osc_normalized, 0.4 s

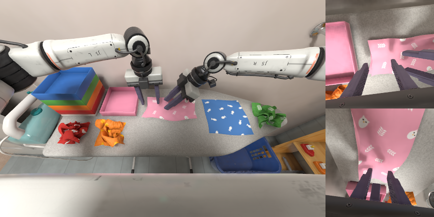R 463 -22 933, 0 57 -82, -100 0 0, 40. L 466 58 945, 0 -6 -100, 4 -100 6, 61. Base. Head 0 55. Camera 142 0 1345, 57 0 -82, 0 -100 0

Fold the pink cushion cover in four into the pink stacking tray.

[-0.004, 0.016, -0.025, 0.004, 0.002, 0.000, 0.37, 0.006, 0.001, -0.034, 0.001, -0.011, -0.051, 0.05, 0.000, 0.000, 0.000, 0.000, 0.000]
